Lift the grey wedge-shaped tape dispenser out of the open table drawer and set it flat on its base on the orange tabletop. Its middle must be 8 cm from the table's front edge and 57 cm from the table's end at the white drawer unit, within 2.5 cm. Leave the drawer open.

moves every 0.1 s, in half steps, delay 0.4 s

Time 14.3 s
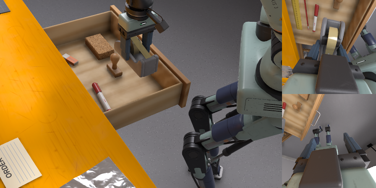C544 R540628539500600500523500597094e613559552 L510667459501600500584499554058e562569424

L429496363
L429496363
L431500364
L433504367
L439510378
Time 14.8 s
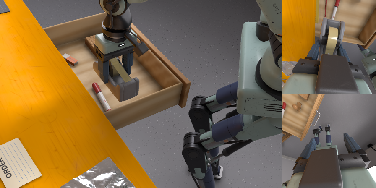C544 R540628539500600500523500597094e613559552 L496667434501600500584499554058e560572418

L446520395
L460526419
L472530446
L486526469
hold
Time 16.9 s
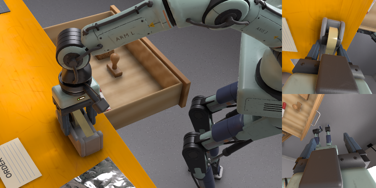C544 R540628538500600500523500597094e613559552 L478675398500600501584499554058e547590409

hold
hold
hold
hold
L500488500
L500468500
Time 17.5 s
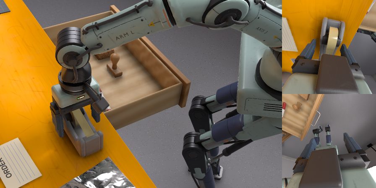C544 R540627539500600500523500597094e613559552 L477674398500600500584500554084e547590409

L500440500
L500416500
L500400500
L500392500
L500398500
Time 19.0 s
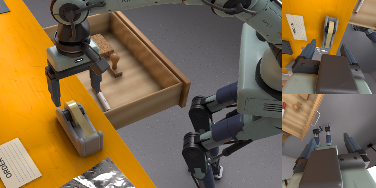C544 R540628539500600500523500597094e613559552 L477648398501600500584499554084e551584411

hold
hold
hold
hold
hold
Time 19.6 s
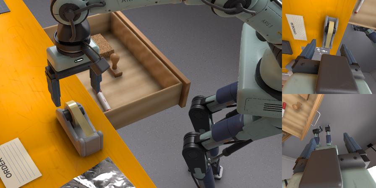C544 R540628539500600500523500597094e613559552 L477648398501600500584499554084e551584411

done
